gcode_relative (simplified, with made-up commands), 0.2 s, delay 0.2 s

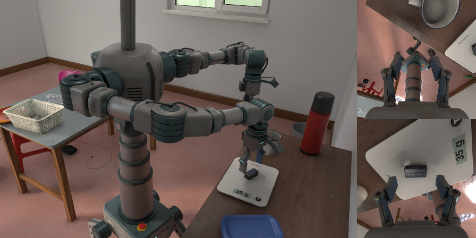R 492 153 863, 1 0 -100, -14 -99 0, 78. L 348 340 964, 1 0 -100, 71 -70 1, 60. Base. Camera 856 -611 1480, -61 64 -47, 72 69 2

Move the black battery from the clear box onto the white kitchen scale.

T1 G91 G1 X-17.6 Y-0.8 Z24.7 A-0.3 B0.1 C0.0 S89.9
